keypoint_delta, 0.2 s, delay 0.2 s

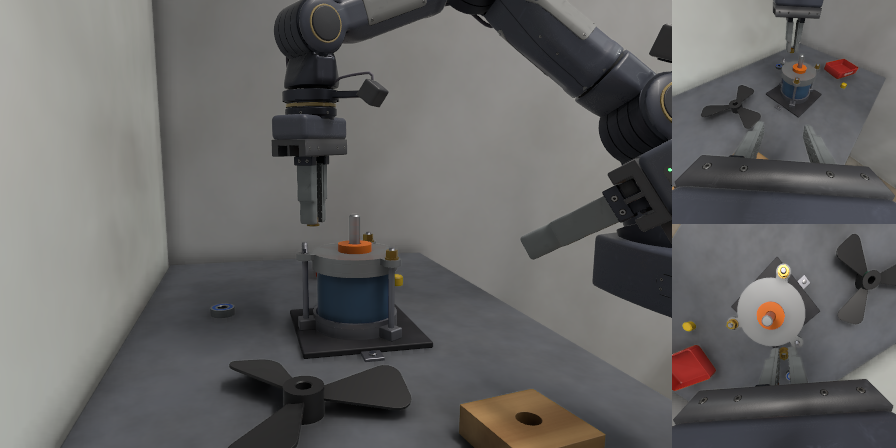R -30 83 622, 0 100 0, -44 0 -90, 12. L 187 78 420, -64 53 55, 65 0 76, 56. Base. Camera 235, 0 15 99, 100 1 0

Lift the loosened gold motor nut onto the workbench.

R541499589505501479495501520 L500500501 B500500500
